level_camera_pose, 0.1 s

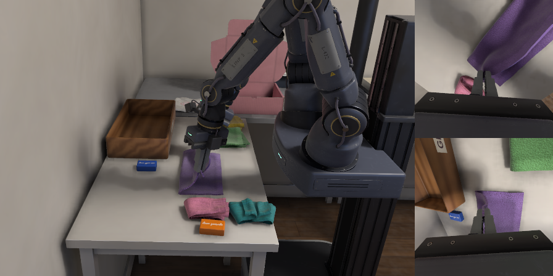R -2 522 1129, -44 90 -8, 90 44 -1, 3. L -4 521 926, -17 98 0, 80 14 58, 4. Base. Camera 1371, 1 42 91, 100 -3 0
R499630532456590492590544499003 L499630481483598500580514558004 B500500500

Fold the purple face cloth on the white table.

R499631532456590492590544499003 L499630482483598500580514558006
